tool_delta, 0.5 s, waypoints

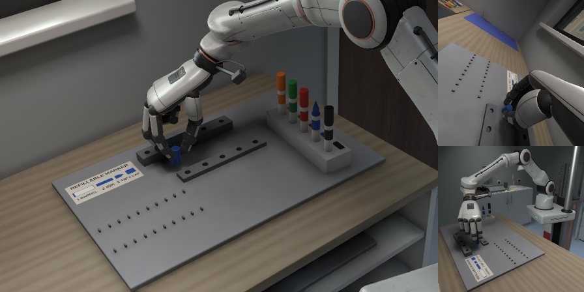R -164 790 1161, -7 100 -1, -97 -7 -22, 12, tips 21 48 177, 34 80 178, 9 82 178, -14 57 92, -30 56 83. Base. Camera 858, -5 56 82, 100 9 0

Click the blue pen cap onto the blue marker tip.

R512437417500500500488t500504499i499498499m500499500r500501497l500501498 B500500500
